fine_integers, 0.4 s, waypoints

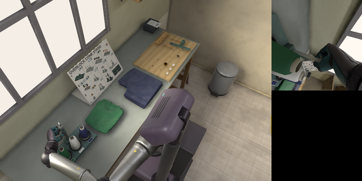R 569 203 164, 0 -87 -50, 100 3 -4, 1, tips 13 36 123, 15 61 125, 7 45 63, -10 43 56, -22 42 51. Base. Camera -119 486 1363, 32 -52 -79, -84 -54 1
56915,20290,16410,15460,16285,-9413,121,1306,3644,12313,1548,6055,12517,650,4475,6294,-1000,4299,5583,-2197,4191,5102,0,0,0

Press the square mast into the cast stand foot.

56798,20150,16056,15473,16399,-9503,262,1336,3419,12325,1557,6271,12529,645,4481,6294,-1048,4265,5572,-2140,4127,5121,5,-1,0
